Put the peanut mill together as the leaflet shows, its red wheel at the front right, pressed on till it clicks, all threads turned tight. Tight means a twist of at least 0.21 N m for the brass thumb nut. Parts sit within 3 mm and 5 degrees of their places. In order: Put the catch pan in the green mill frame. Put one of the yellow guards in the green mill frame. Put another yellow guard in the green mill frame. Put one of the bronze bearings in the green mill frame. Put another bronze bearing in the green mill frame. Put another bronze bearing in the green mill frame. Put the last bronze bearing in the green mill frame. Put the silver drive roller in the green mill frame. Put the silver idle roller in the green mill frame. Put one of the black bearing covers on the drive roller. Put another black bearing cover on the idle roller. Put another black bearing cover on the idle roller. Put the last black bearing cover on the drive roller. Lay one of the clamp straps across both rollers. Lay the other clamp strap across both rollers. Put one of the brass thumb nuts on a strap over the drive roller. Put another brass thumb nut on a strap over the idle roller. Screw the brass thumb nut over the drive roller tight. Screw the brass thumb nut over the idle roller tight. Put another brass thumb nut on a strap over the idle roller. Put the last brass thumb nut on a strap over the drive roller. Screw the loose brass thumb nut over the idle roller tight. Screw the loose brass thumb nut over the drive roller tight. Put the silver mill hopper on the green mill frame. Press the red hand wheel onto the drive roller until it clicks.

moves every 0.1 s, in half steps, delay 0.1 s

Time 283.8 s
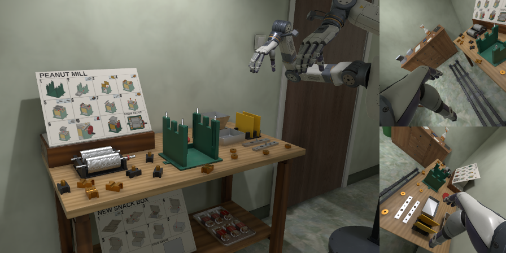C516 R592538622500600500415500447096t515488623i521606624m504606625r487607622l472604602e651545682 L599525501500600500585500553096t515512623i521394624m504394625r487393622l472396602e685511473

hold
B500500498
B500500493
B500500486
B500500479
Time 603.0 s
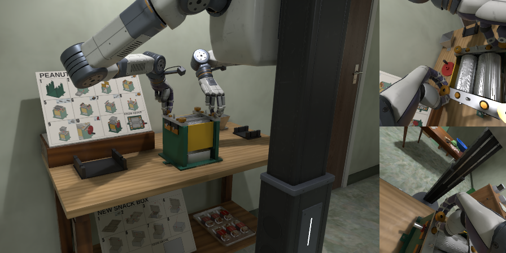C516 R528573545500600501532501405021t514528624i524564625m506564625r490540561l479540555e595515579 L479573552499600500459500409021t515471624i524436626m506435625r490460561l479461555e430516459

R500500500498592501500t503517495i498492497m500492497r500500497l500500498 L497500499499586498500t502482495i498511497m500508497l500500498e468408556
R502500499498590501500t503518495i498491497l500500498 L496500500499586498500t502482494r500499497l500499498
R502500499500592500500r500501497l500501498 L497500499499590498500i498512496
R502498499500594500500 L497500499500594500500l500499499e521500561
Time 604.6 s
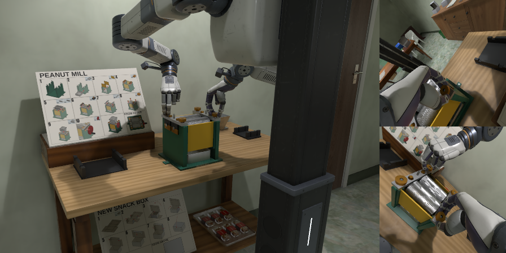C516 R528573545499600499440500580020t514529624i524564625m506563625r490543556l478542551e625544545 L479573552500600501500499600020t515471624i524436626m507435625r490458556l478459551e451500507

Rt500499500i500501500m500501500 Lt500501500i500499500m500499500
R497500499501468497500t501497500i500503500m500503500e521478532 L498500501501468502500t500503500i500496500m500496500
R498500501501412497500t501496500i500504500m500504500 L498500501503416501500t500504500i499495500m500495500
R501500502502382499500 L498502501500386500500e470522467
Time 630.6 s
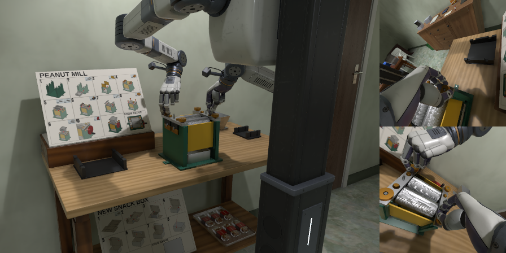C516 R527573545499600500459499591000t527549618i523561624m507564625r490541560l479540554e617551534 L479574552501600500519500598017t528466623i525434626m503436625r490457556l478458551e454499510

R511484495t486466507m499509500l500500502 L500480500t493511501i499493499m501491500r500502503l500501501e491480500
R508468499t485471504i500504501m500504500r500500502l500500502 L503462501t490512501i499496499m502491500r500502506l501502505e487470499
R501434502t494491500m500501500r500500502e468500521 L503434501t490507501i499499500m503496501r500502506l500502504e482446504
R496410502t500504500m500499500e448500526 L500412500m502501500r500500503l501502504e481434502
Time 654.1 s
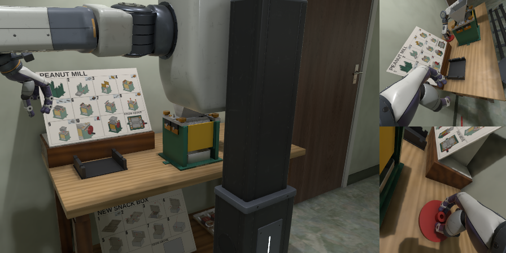C516 R490617604500600500400500492028t515525625i524568625m507567625r490540566l478539559e556562541 L390556472500600500462500408033t515477624i524429626m506429625r490460566l479461560e401502374

Rt500506500i500495500m500495500
Rt499500500i500495500m500495500
Ri500497500m499500500
Rt501512497i499495499m499495498r500500499l501500499
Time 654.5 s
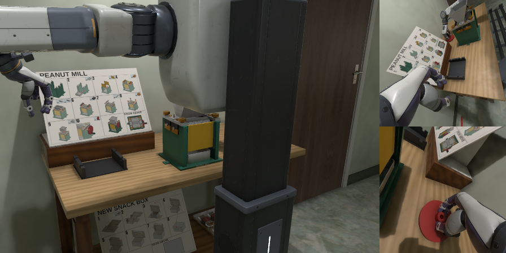C516 R490617604500600500400500492022t515526625i524562626m506563626r490540566l478539559e556562541 L390556472500600500462500408033t515477624i524429626m506429625r490460566l479461560e401502374

Rt502525492i498491496m499490495r500500497l501501498
R502500499t504533487i497486494m500486493l501500497
R500486500t503531488r500500497l501500497
R498470501t503527490i498487496m500487495r500500497l500500498
R499458503t502523492i499489496m499489495r500500497l500500498
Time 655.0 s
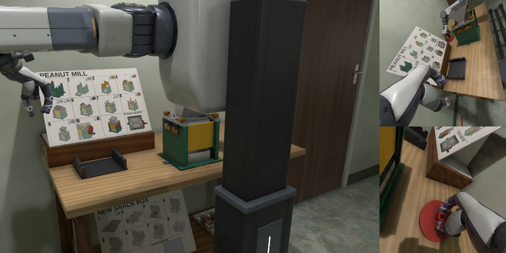C516 R490617604500600500400500492018t516529624i523562625m507562625r490540563l479539557e556563541 L390556473500600500462500408033t515477624i524429626m506429625r490460566l479461560e401502374

R500456500t502526491i498488496m499487495r500500497l500500498
R500470500t503529489i498486495m499485493r500500497l500501498
Rt503530488l500501498
R500498500i498485495r500501498l500501498
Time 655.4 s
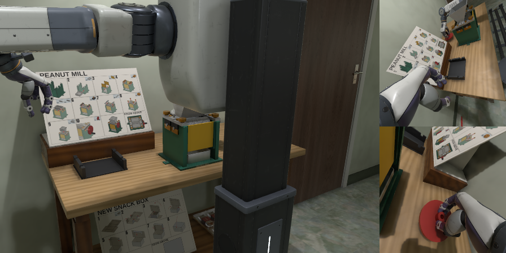C516 R490609604500600500400500492017t516530624i524562625m507562625r490540559l479540553e557562542 L390556472500600500462500408033t515477624i524429626m506429625r490460566l479461560e401502374

Rr500501498
Rl500501499
R504488500496502502500
R512474501490506507500r499501499l500501499
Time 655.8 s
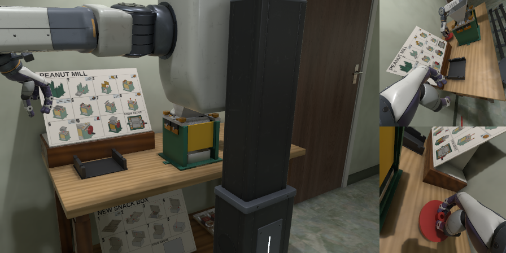C516 R490609604500600500400500492017t515529624i525561625m507562625r490541557l478541552e558562542 L390556473500600500462500408033t515477624i524429626m506429625r490460566l479461560e401502374

R523448503479512516500
R536422501467518524500
R548400500457522531500r500502499
R557388496449526534500
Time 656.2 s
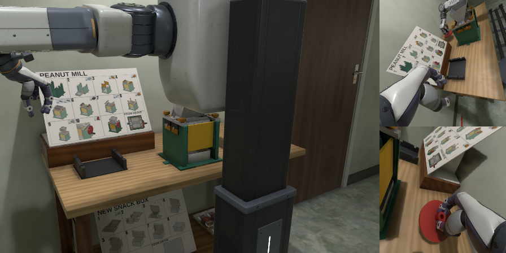C516 R494597604487598484401487503017t515529624i525561625m507562625r490541556l478542551e562561543 L390556473500600500462500408033t515477624i524429626m506429625r490460566l479461560e401502374

R566392490447526537500
R572408480445526538500
R572434474449524534500
R564458471458520528500
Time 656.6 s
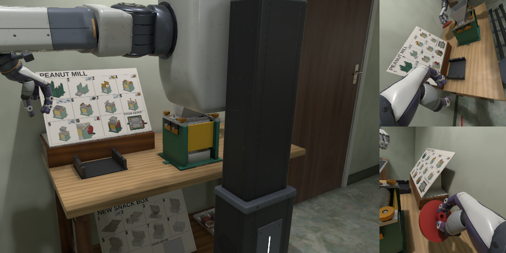C516 R505579601461583459408469525017t515529624i525561625m507562625r490543556l478542551e568563541 L390556473500600500462500408033t515477624i524429626m506429625r490460566l479461560e401502374

R549478473470514520500e518528461
R536492477480510514500
R531498477483508510500
R536502473482508513500
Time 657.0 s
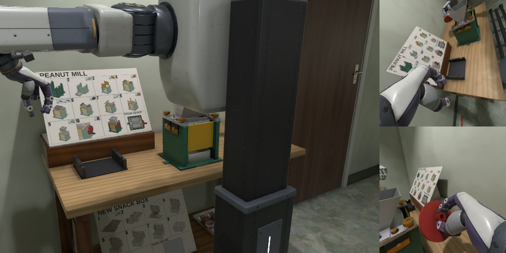C516 R515572595444565448417463543017t515529624i525561625m507562625r490543556l478542551e573568534 L390556473500600500462500408033t515477624i524429626m506429625r490460566l479461560e401502374

R552510459473512519500
R571520439463518525500
R585536420455522531500t505530488m499484493
R589550405451524533500
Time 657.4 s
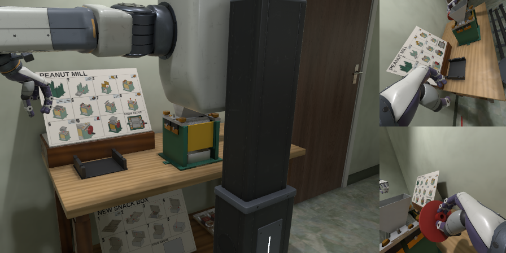C516 R527574585430543443429463559017t514529624i525560625m507562625r490543556l478542551e578577517 L390556473500600500462500408033t515477624i524429626m506429625r490460566l479461560e401502374

R582556406455522531500e523534371
R568552417462518528500e543516386
R544540436470514522500e544504412
R516526453482508513500e529500438
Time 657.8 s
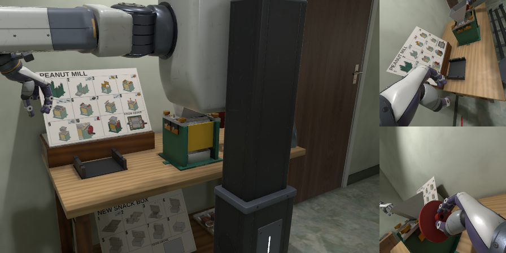C516 R540582569417514446445469577017t515529624i525560625m507562625r490543556l478542551e583582497 L390556472500600500462500408033t515477624i524429626m506429625r490460566l479461560e401502374

R496512471492502506500e513498466
Re507498486
R497500497
hold
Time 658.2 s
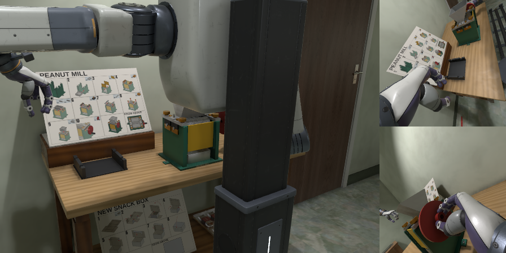C516 R541585562414504448449472582017t515529624i525560625m507562625r490543556l478542551e587581488 L390556473500600500462500408033t515477624i524429626m506429625r490460566l479461560e401502374

Rt506530488i496486494
R500500500498500501500
R498500501497500503500
R498500501496500506500e509498500
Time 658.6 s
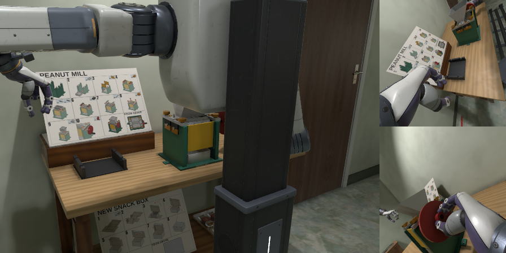C516 R541586563414504448449473582017t516529624i524561625m507562625r490543556l478542551e587582489 L390556473500600500462500408033t515477624i524429626m506429625r490460566l479461560e401502374

R497500499496500506500e515496500
R497500499496500506500e515496500
R491500495
R485500491
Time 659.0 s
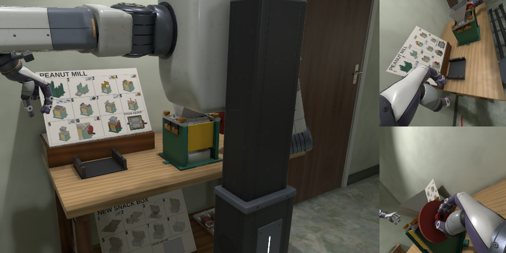C516 R541586562414499448450472582017t517529624i523561625m507561625r490543556l478542551e589581489 L390556473500600500462500408033t515477624i524429626m506429625r490460566l479461560e401502374

R481498487
R478498486t503531487m498486493e504498485
R478500486e511496486
R483500488e513496490
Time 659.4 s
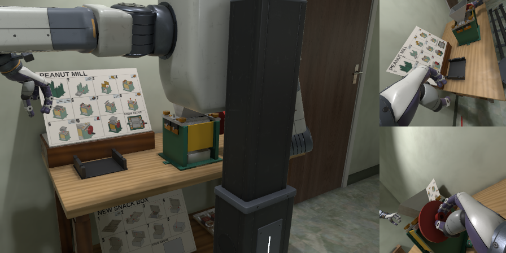C516 R537586560414499448451472582017t517529624i523561625m506561625r490543556l478542551e588581486 L390556473500600500462500408033t515477624i524429626m506429625r490460566l479461560e401502374

R490498492e506500493
Rt502530488e503500497
R497500499
hold
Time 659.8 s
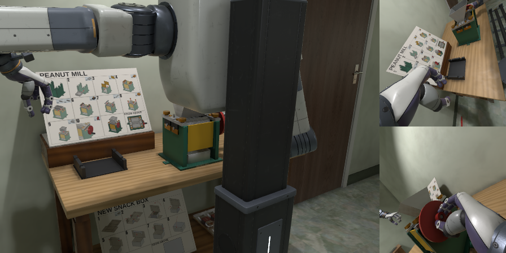C516 R535586559414499448451472582017t517529624i523562625m505561625r490543556l478542551e590581485 L390556473500600500462500408033t515477624i524429626m506429625r490460566l479461560e401502374

hold
R496500495
R490500493
R484498490t501530488e501500493
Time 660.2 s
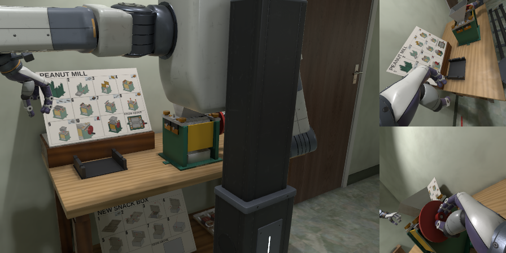C516 R535586559414499448451472582017t517529624i523561625m505561625r490543556l478542551e590581485 L390556473500600500462500408033t515477624i524429626m506429625r490460566l479461560e401502374

R482498489e507498492
R478498486e509496491
R473498484e506498489
R475498483e502500490
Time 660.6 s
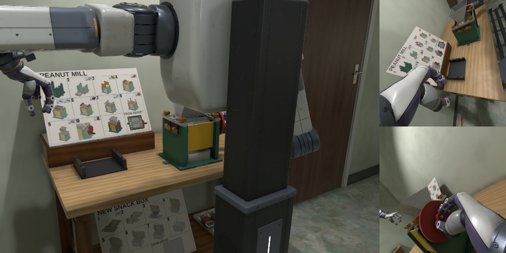C516 R534586558414498448451473583017t516529624i523561625m505561625r490543556l478542551e592580484 L391556473500600500462500408033t515477624i524429626m506429625r490460566l479461560e401502374

hold
R486500489500500500500
R497500497
R506500504
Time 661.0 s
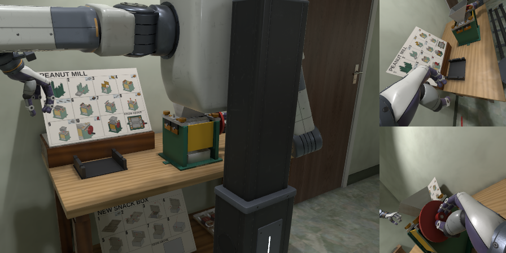C516 R534586558415498448450473582017t516530624i523562625m505562625r490543556l478542551e593580485 L391556473500600500462500408033t515477624i524429626m506429625r490460566l479461560e401502374

R514500507
R515500509
hold
hold
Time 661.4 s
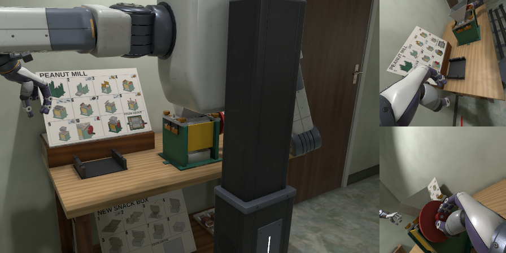C516 R535586559415498448450473582017t516530624i523562625m505562625r490543556l478542551e593580485 L390557472500600500462500408033t515477624i524429626m506429625r490460566l479461560e401502374

hold
R500500500
R493500494t502523492i499489496m500489495
Rt501508498i500496499m500496499
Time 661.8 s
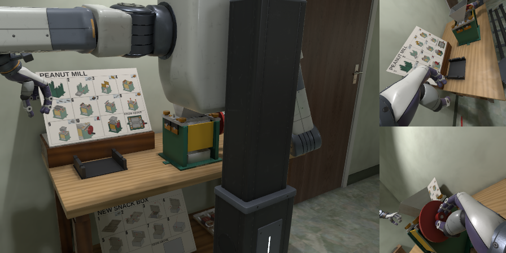C516 R535586559415498448451473583017t516530624i523562625m505562625r490543556l478542551e593580485 L390556472500600500462500408033t515477624i524429626m506429625r490460566l479461560e401502374

R494500496t500499500i500501500m500501500
Rt500497500i499503500m500503500
R499500498t500495500i499505500m500505500
R511500506t499492500i500509500m501509500r500498504l500499504
